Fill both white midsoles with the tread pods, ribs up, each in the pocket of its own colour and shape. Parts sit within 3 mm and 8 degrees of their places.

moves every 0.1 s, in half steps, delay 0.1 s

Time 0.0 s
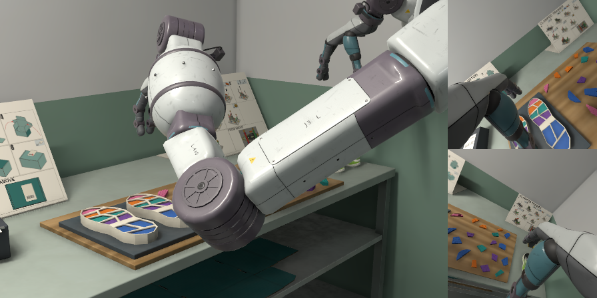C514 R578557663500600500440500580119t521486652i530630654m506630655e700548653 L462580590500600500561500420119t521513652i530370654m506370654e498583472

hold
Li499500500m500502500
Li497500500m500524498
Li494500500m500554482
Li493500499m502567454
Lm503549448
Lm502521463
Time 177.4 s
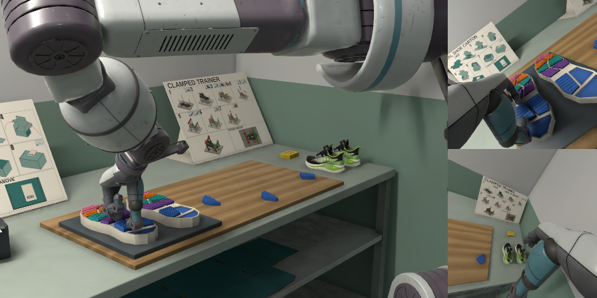C514 R595557682500600500469500595119t521486652i530630654m506630655e707548634 L443627562500600500569500427020t524470634i526415635m509445579e445512445

Lt500501500i500499500
hold
L500502500t500502500i500498500
Lt500504500i499495500m500501506
Lt500503500m500500507
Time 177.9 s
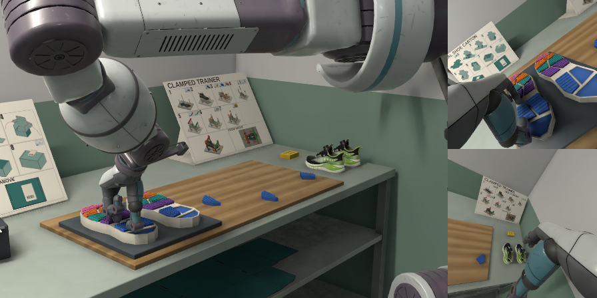C514 R595557682500600500469500595119t521486652i530630654m506630655e707548634 L443627562500600500569500427022t524472634i525414635m509445579e445512445

Lm500500507
Lm500500507
Lt500499500m500500506
Lm500500505
hold
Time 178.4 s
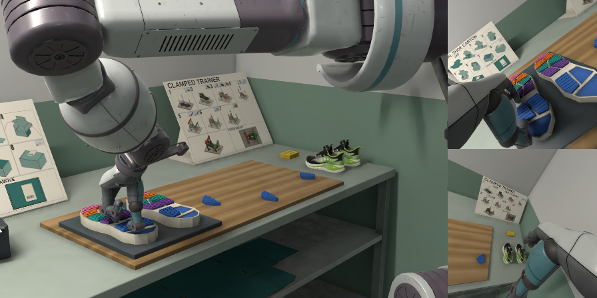C514 R595557682500600500469500595119t521486652i530630654m506630655e707548634 L443627562500600500569500427026t524474634i525410635m509446591e444512445

hold
L500488500
L501476502500502500500t500502500i500499500
L509470508500506500500
L520472520500510500500
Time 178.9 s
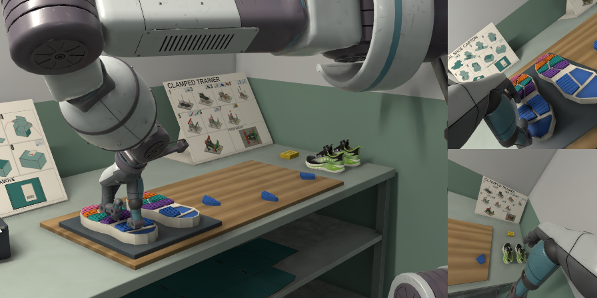C514 R595557682500600500469500595119t521486652i530630654m506630655e707548634 L443624562500600500568500427026t524474634i525409635m509446593e445511443

L533482537500518500500
L547494555500528500500
L566502573500538500500
L580500590500546500500
L589500598500552497500
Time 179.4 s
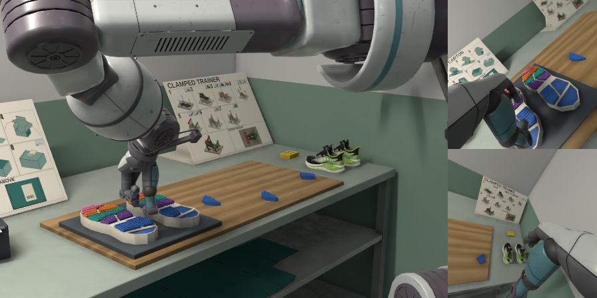C514 R595557682500600500469500595119t521486652i530630654m506630655e707548634 L455621575499600500549500413027t524475634i525409635m509446593e440514456

L590500600500554497500
L592500601502554499500
L592500601502552499500
L592500601502552499500e479522621
L592500601502554499500
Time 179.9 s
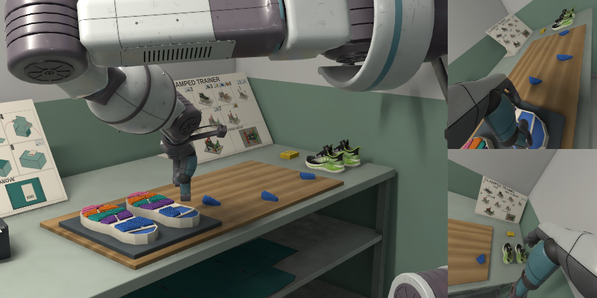C514 R595557682500600500469500595119t521486652i530630654m506630655e707548634 L479621601500600500503500400027t524475634i525409635m509446593e432522484

L590498602500554500500
L593506600499554498500
L593514600502554499500e509508648
L592524601502552499500e520504656
L590528600502552499500e532502659
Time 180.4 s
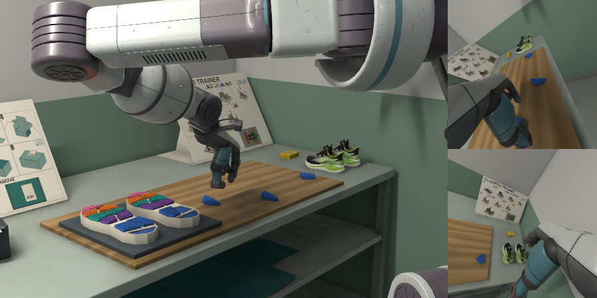C514 R595557682500600500469500595119t521486652i530630654m506630655e707548634 L504623627499600500455499411027t524475634i525409635m509446593e434524522

L590528600502552499500
L592518601502554499500
L592512601500554500500
L593504600500554500500
L593500600502552499500e579548621
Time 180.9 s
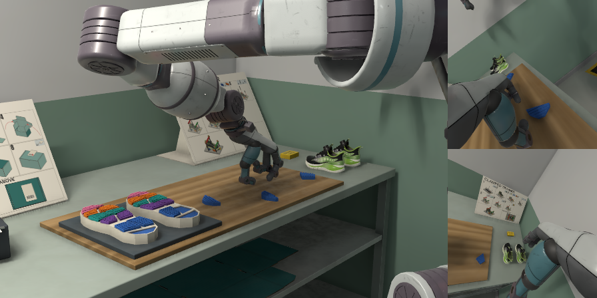C514 R595557682500600500469500595119t521486652i530630654m506630655e707548634 L527628654499600499419499442027t524475634i525409635m509446593e448530560

L592500598502552499500e589548618
L590500600502552499500e602544618
L587500595503550500500e611540609
L578500586503546500500e613532600
L566500570501538502500e604522582
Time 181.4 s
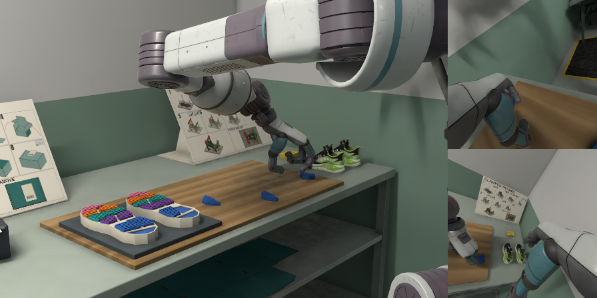C514 R595557682500600500469500595119t521486652i530630654m506630655e707548634 L551628679500600500401500485027t524475634i525409635m509446593e475541589

L551502554501530502500e590516565
L533506537501520502500e567510542
L521510524501512502500
L510510510
hold
